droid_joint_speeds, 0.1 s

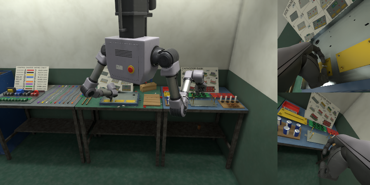R joints 2 12 124 9 -89 7, 461 -310 1007, 0 0 -100, 100 0 0, 11, tips 15 28 108, 22 65 109, 5 43 74, -11 40 66, -27 38 59. L joints -27 26 98 -19 -56 68, 294 503 806, -7 14 -99, -68 -73 -5, 5, tips 15 -32 108, 22 -61 110, 5 -43 69, -12 -42 61, -27 -38 56. Torso joints 552. Base. Camera -881 -639 1599, 76 51 -40, 56 -83 -1

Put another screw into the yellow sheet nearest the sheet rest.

[0.00, 0.00, 0.00, 0.00, 0.00, 0.00, 0.89, 0.000, 0.000, 0.000, 0.000, 0.000, 0.000, 0.000, 0.000, 0.000, 0.000, 0.000, 0.000, 0.000, 0.000, 0.000, -0.01, 0.01, 0.02, 0.01, -0.01, 0.00, 0.94, 0.000, 0.000, 0.000, 0.000, 0.000, 0.000, 0.000, 0.000, 0.000, 0.001, 0.003, 0.010, 0.000, 0.000, 0.000, 0.000, 0.000, 0.000, 0.00]
